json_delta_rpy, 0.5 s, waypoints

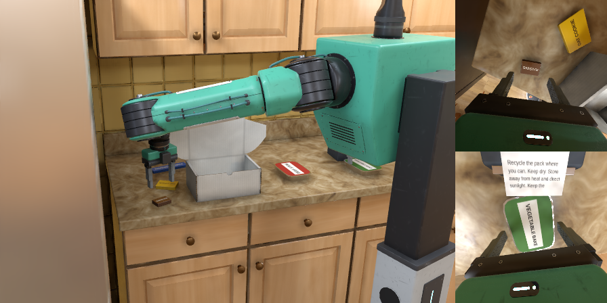R 433 -429 53, -2 -9 -100, -20 -98 10, 110. L 594 398 83, 0 -1 -100, 10 -100 1, 73. Base. Camera -719 1013 710, 78 -53 -34, -56 -83 1

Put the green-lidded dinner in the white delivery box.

{"right": {"position": {"x": -2.6, "y": -7.3, "z": -27.0}, "rotation": {"roll": 3.6, "pitch": -1.0, "yaw": 0.2}}, "left": {"position": {"x": -0.8, "y": 0.1, "z": 0.7}, "rotation": {"roll": 0.0, "pitch": -0.1, "yaw": 0.0}}, "base": {"forward": -0.1, "left": 0.0, "turn_left": 0.0}}
